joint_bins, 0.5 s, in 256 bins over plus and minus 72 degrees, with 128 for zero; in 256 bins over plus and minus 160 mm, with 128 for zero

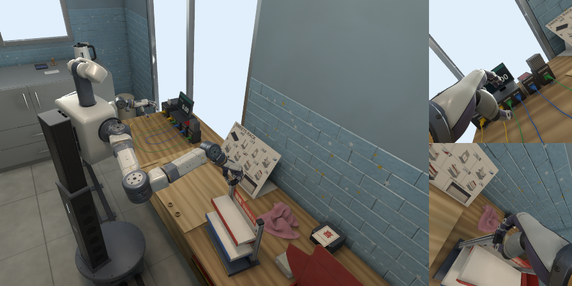R joints 95 116 -85 105 71 -64 12, 338 -688 300, -5 -20 -98, 91 -41 4, 19, tips 13 30 124, 24 64 125, 8 65 125, -10 43 56, -22 42 51. L joints 8 42 -9 112 54 -34 -4, 589 239 191, 53 -31 -79, -73 32 -61, 70, tips 15 -5 125, 24 -89 126, 7 -89 125, -10 -40 66, -22 -39 60. Torso joints 742. Base. Camera -469 -1230 1176, 63 52 -57, 67 -74 6

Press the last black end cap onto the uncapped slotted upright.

128 128 128 128 128 129 128 10 124 113 141 130 136 132 129 136 133 128 128 128 128 128 128 128 128 128 128 127 128 128 185 128 128 128 128 128 128 128 128 128 128 128 128 128 128 128 128 128 128 128
